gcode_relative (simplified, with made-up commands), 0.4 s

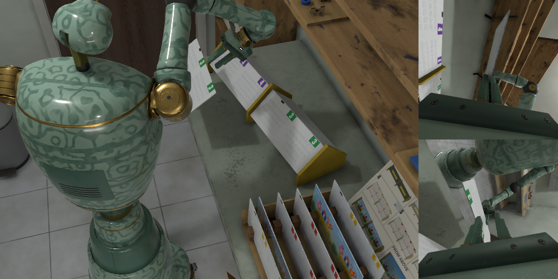R 355 -314 323, -21 74 -65, -25 60 76, 28. L 433 -166 180, 29 -72 62, -23 58 78, 2. Base. Camera -908 -519 1357, 66 12 -74, 16 -99 -2

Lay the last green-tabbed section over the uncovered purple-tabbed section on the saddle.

T2 G91 G1 X0.2 Y-0.4 Z1.4 A-0.5 B-0.4 C0.0 S0.0
